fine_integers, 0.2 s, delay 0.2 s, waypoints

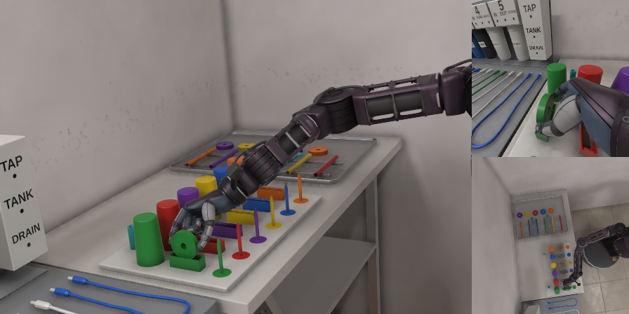R 664 86 63, 26 65 -71, 93 -37 0, 33, tips 12 12 105, 12 77 106, 5 38 53, -9 36 47, -18 35 43. Base. Camera 372 1144 555, 16 -94 -29, -99 -14 -9
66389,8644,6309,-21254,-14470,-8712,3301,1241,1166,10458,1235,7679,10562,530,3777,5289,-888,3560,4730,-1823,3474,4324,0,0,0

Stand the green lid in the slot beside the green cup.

66386,8602,4684,-21264,-14466,-8712,1804,1363,2197,10293,1284,6642,10605,532,3731,5314,-906,3586,4719,-1752,3345,4445,19,-34,1
